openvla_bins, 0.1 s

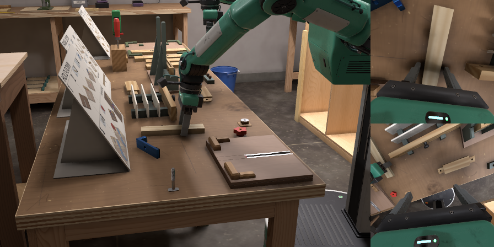R 86 -282 1476, 1 93 36, 3 -36 93, 110. L -7 13 1321, -16 93 34, -11 -36 93, 62. Base. Camera 503, -1 -93 -36

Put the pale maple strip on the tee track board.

128 128 128 128 128 128 255 128 128 128 128 128 128 64 128 128 128
